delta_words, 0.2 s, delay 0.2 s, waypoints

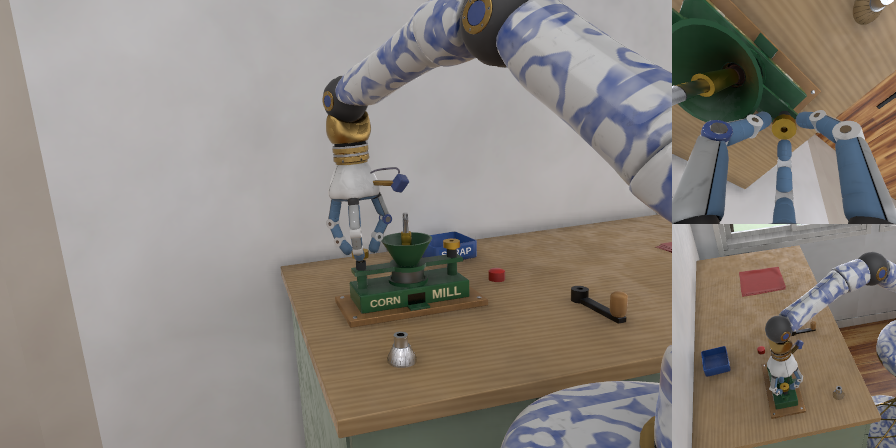R 23 251 854, 3 100 0, -91 3 -41, 34, tips 0 -25 147, 21 13 147, -21 13 147. Base. Camera 369, -2 23 97, 100 8 0

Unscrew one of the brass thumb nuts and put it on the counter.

R down 1 tipaway 1 cw 54 open 1t500500500i500500500m499500500 B500500500
